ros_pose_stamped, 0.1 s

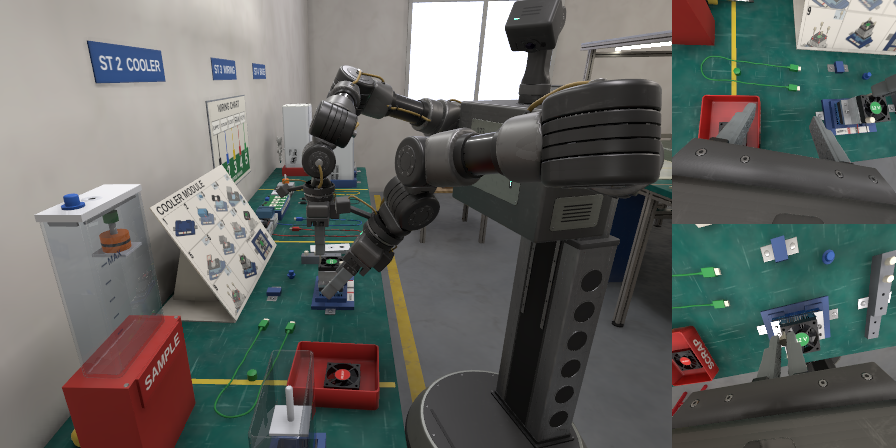R 553 -4 135, 0 -1 -100, -26 -97 0, 10. L 557 184 150, 54 -31 -79, -50 -87 0, 76. Base. Camera 701 826 506, -21 -91 -35, -97 22 -1
right_pose: {position: {x: 0.5529, y: -0.0037, z: 0.1346}, orientation: {x: 0.991, y: -0.132, z: 0.002, w: 0.003}}
right_gripper: {position: 0.0102}
left_pose: {position: {x: 0.5573, y: 0.1839, z: 0.1503}, orientation: {x: 0.913, y: -0.245, z: 0.316, w: 0.084}}
left_gripper: {position: 0.0758}
base: {forward: 0.0000, left: 0.0000, turn_left: 0.000}

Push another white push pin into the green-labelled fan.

right_pose: {position: {x: 0.5529, y: -0.0037, z: 0.1327}, orientation: {x: 0.991, y: -0.133, z: 0.003, w: 0.003}}
right_gripper: {position: 0.0003}
left_pose: {position: {x: 0.5572, y: 0.1839, z: 0.1504}, orientation: {x: 0.913, y: -0.245, z: 0.316, w: 0.084}}
